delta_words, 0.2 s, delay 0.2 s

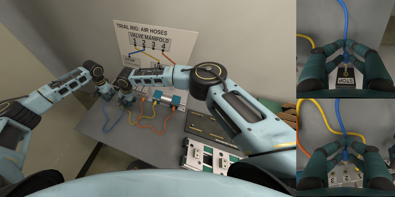R -131 522 341, -16 99 5, -92 -17 34, 0, tips 19 -5 131, 19 6 132, -19 11 129, -19 -13 130. L -255 522 385, 0 100 -1, -94 1 34, 0, tips 20 7 132, 19 -10 132, -19 -10 130, -19 13 131. Base. Head -2 54. Camera 586, 0 81 58, 100 0 0

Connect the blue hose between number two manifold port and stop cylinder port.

R right 3 down 15 away 10 tipaway 0t499532476i500455458m500460467r500542466 L right 4 down 15 away 10 tipaway 0t499467475i500547459m500541465r500456465 B500500500
